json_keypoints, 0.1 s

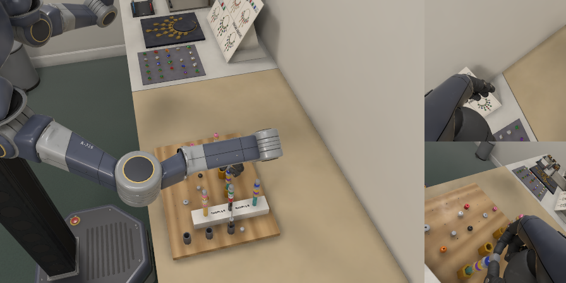R 574 -208 150, -4 0 -100, -31 95 2, 2, tips 18 33 106, 18 58 107, 7 43 70, -9 40 61, -21 39 55. L 505 339 417, 0 0 -100, -100 0 0, 96, tips 15 12 123, 21 -106 124, 4 -106 125, -13 -107 122, -28 -104 102. Base. Camera 390 -814 974, 15 65 -74, 97 -23 -1
{"right": {"points": [578.2, -208.6, 269.9, 577.1, -218.8, 149.8, 570.3, -197.6, 150.2], "thumb": [17.8, 33.4, 105.9], "index": [18.4, 58.0, 107.4], "middle": [6.7, 43.4, 69.9], "ring": [-9.5, 39.9, 61.3], "little": [-20.7, 39.4, 55.3]}, "left": {"points": [505.0, 339.2, 536.8, 446.7, 339.0, 417.0, 562.7, 339.0, 416.7], "thumb": [15.1, 12.0, 123.1], "index": [21.1, -105.7, 124.2], "middle": [4.0, -106.2, 125.3], "ring": [-12.5, -106.9, 121.5], "little": [-28.1, -104.4, 102.2]}, "base": [0.0, 0.0, 0.000]}

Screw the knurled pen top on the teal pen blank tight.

{"right": {"points": [576.5, -212.7, 269.4, 572.3, -219.5, 149.2, 574.7, -199.6, 149.7], "thumb": [17.7, 36.3, 104.9], "index": [19.4, 52.9, 105.2], "middle": [6.8, 43.4, 66.9], "ring": [-9.5, 39.9, 59.6], "little": [-20.0, 39.9, 54.1]}, "left": {"points": [505.1, 338.0, 536.9, 446.8, 338.0, 417.1, 562.8, 338.0, 416.8]}, "base": [0.1, 0.1, 0.000]}
